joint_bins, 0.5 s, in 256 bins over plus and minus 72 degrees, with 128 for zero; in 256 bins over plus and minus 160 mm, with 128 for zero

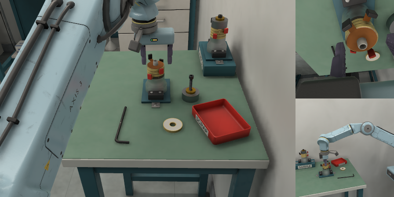R joints 16 57 10 55 -32 81 -31, 721 -138 110, -1 0 -100, 1 -100 0, 60. Torso joints 536. Camera 7 -191 504, 80 6 -60, 5 -100 -4

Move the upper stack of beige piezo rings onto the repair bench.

128 131 128 129 129 123 130 212 128
